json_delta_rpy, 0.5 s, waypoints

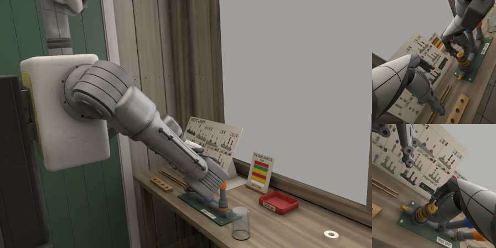R 518 116 131, 0 0 -100, 100 -2 0, 25, tips 15 29 134, 26 70 136, 7 71 136, -11 43 71. L 502 270 183, 4 -3 -100, -86 50 -5, 104, tips 9 10 133, 26 -112 135, 6 -113 135, -11 -43 71. Base. Camera -111 -901 585, 50 84 -21, 85 -53 -7

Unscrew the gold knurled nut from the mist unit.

{"right": {"position": {"x": 0.2, "y": -0.8, "z": -0.8}, "rotation": {"roll": -0.2, "pitch": 0.2, "yaw": 64.1}, "grip": 0.07, "thumb": {"thumb_x": 1.6, "thumb_y": 19.4, "thumb_z": -5.3}, "index": {"index_x": -1.6, "index_y": -8.1, "index_z": -2.7}, "middle": {"middle_x": 0.1, "middle_y": -8.8, "middle_z": -3.8}, "ring": {"ring_x": 0.0, "ring_y": 0.1, "ring_z": -5.7}}, "left": {"position": {"x": 0.0, "y": 0.0, "z": 0.1}, "thumb": {"thumb_x": 0.0, "thumb_y": -0.1, "thumb_z": 0.0}, "index": {"index_x": 0.1, "index_y": -0.1, "index_z": 0.0}, "ring": {"ring_x": 0.1, "ring_y": 0.2, "ring_z": 0.2}}}
